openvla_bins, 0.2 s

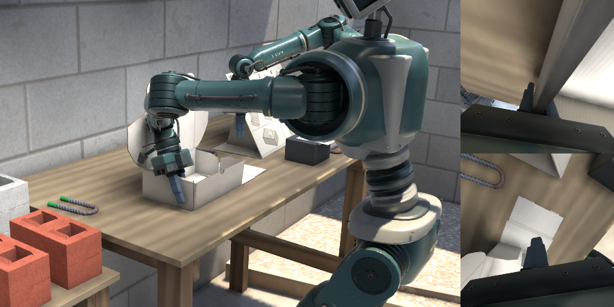R 30 -60 1851, -1 94 34, 99 -3 11, 0. L -122 114 1578, 29 96 -1, 53 -15 83, 15. Base. Camera 1398, 4 -95 -30

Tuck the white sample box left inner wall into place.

140 131 140 130 102 119 0 128 129 129 128 128 128 29 128 128 128
